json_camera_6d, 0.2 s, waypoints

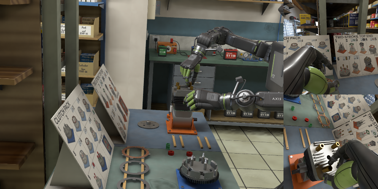R 235 -56 1672, -6 96 29, -71 16 -69, 11, tips 15 29 124, 15 66 125, 7 44 73, -9 40 64, -21 39 58. L 189 42 1346, -49 41 77, 84 47 28, 15, tips 15 -26 124, 15 -68 125, 6 -43 74, -10 -40 66, -21 -39 60. Base. Camera 611, 5 -96 -27
{"right": {"position": [0.235, -0.056, 1.672], "rotation": [0.702, 0.244, -0.669, -0.710, 0.162, -0.686], "gripper": 0.011, "thumb": [0.015, 0.029, 0.124], "index": [0.015, 0.066, 0.125], "middle": [0.007, 0.044, 0.073], "ring": [-0.009, 0.040, 0.064], "little": [-0.021, 0.039, 0.058]}, "left": {"position": [0.189, 0.042, 1.346], "rotation": [0.248, -0.783, 0.571, 0.837, 0.470, 0.281], "gripper": 0.015, "thumb": [0.015, -0.026, 0.124], "index": [0.015, -0.068, 0.125], "middle": [0.006, -0.043, 0.074], "ring": [-0.010, -0.040, 0.066], "little": [-0.021, -0.039, 0.060]}, "base": [0.000, 0.000, 0.000]}

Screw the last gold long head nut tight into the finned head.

{"right": {"position": [0.234, -0.055, 1.670], "rotation": [0.907, 0.170, -0.384, -0.416, 0.231, -0.880], "gripper": 0.011, "thumb": [0.014, 0.029, 0.124], "index": [0.015, 0.066, 0.125], "middle": [0.007, 0.044, 0.073], "ring": [-0.010, 0.040, 0.065], "little": [-0.021, 0.039, 0.060]}, "left": {"position": [0.189, 0.042, 1.345], "rotation": [0.247, -0.783, 0.571, 0.837, 0.470, 0.281], "gripper": 0.015, "thumb": [0.015, -0.025, 0.125], "index": [0.015, -0.069, 0.125], "middle": [0.006, -0.043, 0.074], "ring": [-0.010, -0.040, 0.066], "little": [-0.021, -0.039, 0.059]}, "base": [0.000, 0.000, 0.000]}
